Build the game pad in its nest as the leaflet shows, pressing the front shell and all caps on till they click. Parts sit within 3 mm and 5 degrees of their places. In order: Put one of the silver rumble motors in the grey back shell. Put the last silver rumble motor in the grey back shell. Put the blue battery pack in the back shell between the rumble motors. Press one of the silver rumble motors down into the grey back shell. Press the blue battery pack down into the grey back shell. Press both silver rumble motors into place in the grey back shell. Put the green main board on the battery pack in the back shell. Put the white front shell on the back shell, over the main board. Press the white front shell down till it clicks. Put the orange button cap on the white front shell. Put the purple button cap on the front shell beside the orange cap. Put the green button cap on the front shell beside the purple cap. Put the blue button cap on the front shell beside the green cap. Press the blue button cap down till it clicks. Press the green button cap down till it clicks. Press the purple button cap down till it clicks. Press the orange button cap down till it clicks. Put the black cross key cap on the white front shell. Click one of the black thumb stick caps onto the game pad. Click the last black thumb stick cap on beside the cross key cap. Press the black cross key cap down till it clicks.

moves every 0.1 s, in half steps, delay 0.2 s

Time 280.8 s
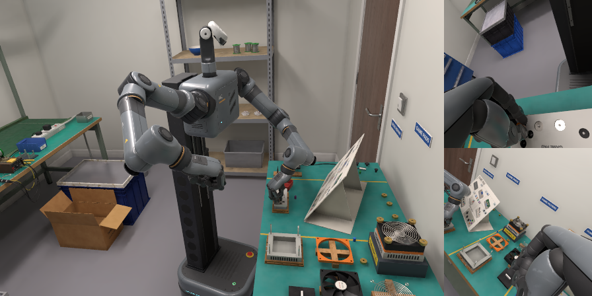C526 R481623435506598518599492513000t524544581i524547624m506544575r487540567e425566500 L547715550520598507593479530000t516462624i524445625m506445624r486457556e562653635

hold
L500502500
L497502499
L497502499
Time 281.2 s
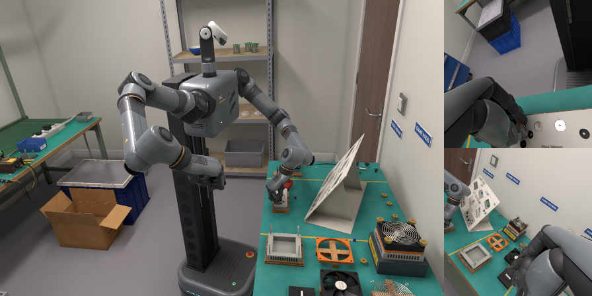C526 R481623435506598518599492513000t524544581i524547624m506544575r487540567e425566500 L547715550520598507593479530000t516462624i524445625m506446624r486457556e562653635

L497502499
hold
hold
L497502499
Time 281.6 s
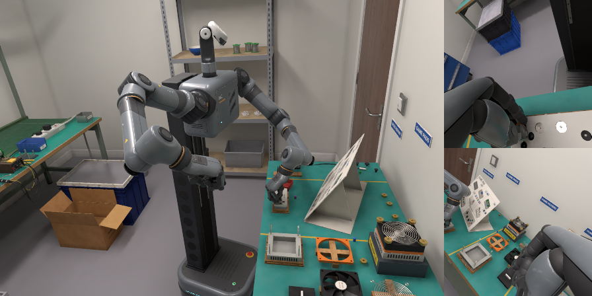C526 R481623435506598518599492513000t524544581i524547624m506544575r487540567e425566500 L547715550520598507593479530000t516462624i524445625m506446624r486457556e562653635

L497502499499500503500
L503502501494500515500
L508502502489498526500
L511502503490500531500
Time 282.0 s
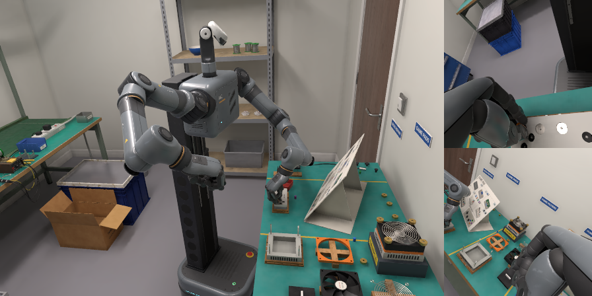C526 R481623435506598518599492513000t524544581i524547624m506544575r487540567e425566500 L546715549515599505594484531000t516462624i524445625m506446624r486457556e562654635

L512504505490500531500
L509506504493500524500
L506506503496500514500
L505506502498500505500
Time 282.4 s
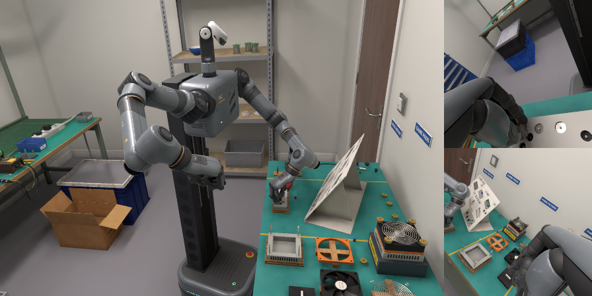C526 R481623435506598518599492513000t524544581i524547624m506544575r487540567e425566500 L547715550493600498595507531000t516462624i524445625m506446624r486457556e559656638

L503506501
hold
hold
L503502501
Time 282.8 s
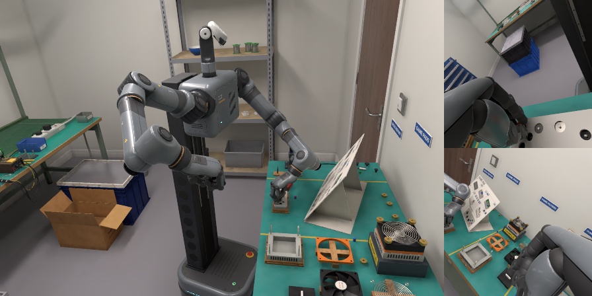C526 R481623435506598518599492513000t524544581i524547624m506544575r487540567e425566500 L548715550492600497595509531000t516462624i524445625m506446624r486457556e559657638

L503496501503500496500
L500494504507500484500
L497496506510500472500
L492498502512500464500
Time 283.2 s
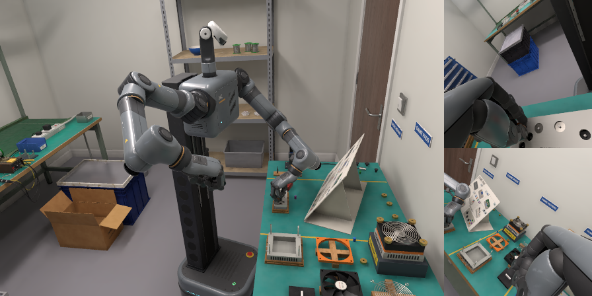C526 R481623435506598518599492513000t524544581i524547624m506544575r487540567e425566500 L548714550496600499595504532000t516462624i524445625m506446624r486457556e560656638

L488500500512500464500
L492504498506500478500
L499506498502500492500
hold
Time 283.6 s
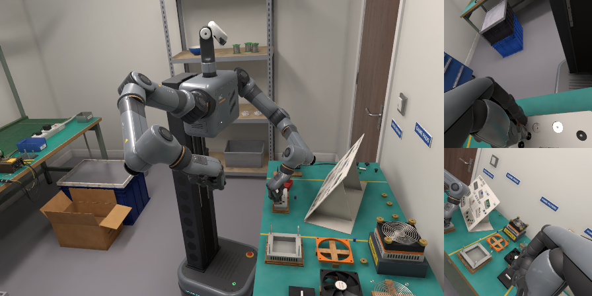C526 R481623435506598518599492513000t524544581i524547624m506544575r487540567e425566500 L547714551519598507593480531000t516462624i524445625m506446624r486457556e563652636

hold
hold
hold
L498504501
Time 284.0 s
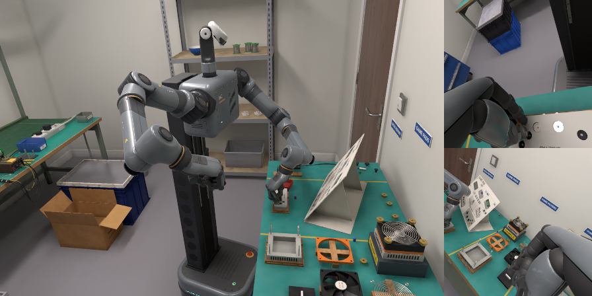C526 R481623435506598518599492513000t524544581i524547624m506544575r487540567e425566500 L547715550520598507593479531000t516462624i524445625m506446624r486457556e563652636

L496502500
hold
L496502500
hold
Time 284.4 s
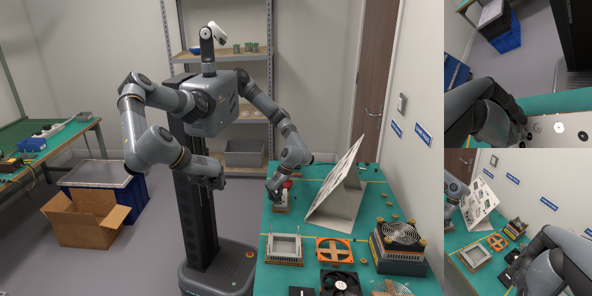C526 R481623435506598518599492513000t524544581i524547624m506544575r487540567e425566500 L547715550520598507593479531000t516462624i524445625m506446624r486457556e563652636

hold
hold
hold
L500502500499500503500
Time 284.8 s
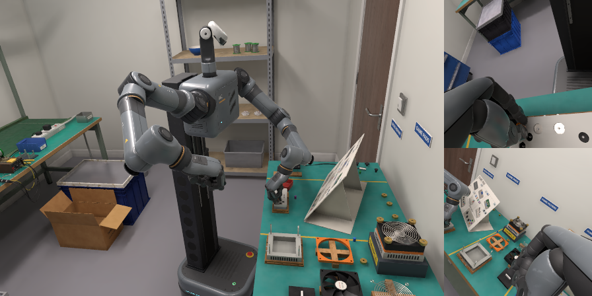C526 R481623435506598518599492513000t524544581i524547624m506544575r487540567e425566500 L546715550520598507593479531000t516462624i524445625m506446624r486457556e563652636

L504502503494500515500
L508502502490500528500
L512504505489500534500
L512504505490500531500
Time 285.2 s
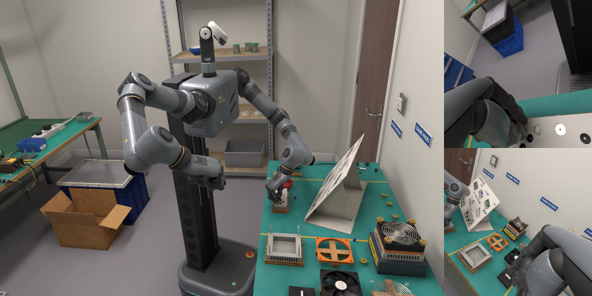C526 R481623435506598518599492513000t524544581i524547624m506544575r487540567e425566500 L547715550510599503594489532000t516462624i524445625m506446624r486457556e562654637

L509506504492500523500
L504506503496500514500
L501504502499500507500
hold
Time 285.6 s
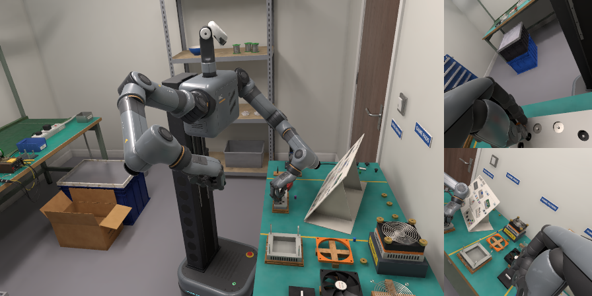C526 R481623435506598518599492513000t524544581i524547624m506544575r487540567e425566500 L548715551493600497595508532000t516462624i524445625m506446624r486457556e560656639

hold
L501500502
L501494502501502497500
L503494501505502484500
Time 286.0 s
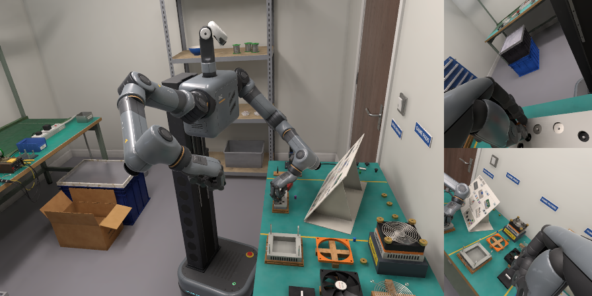C526 R481623435506598518599492513000t524544581i524547624m506544575r487540567e425566500 L548715551492600498594509532000t516462624i524445625m506446624r486457556e560656638

L503494496509500470500
L497496495512500464500
L494500497510500465500
L493504499506500478500
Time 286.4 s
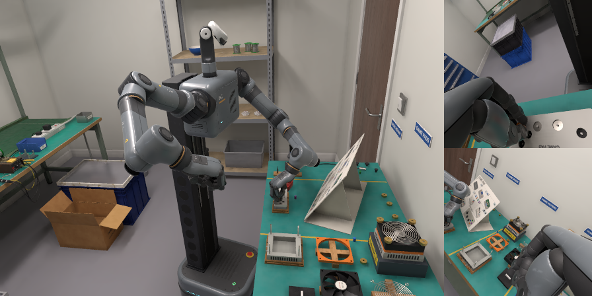C526 R481623435506598518599492513000t524544581i524547624m506544575r487540567e425566500 L548714551510599504594489531000t516462624i524445625m506446624r486457556e563653637

L496506500
L500504500
L501502502500500500500
hold
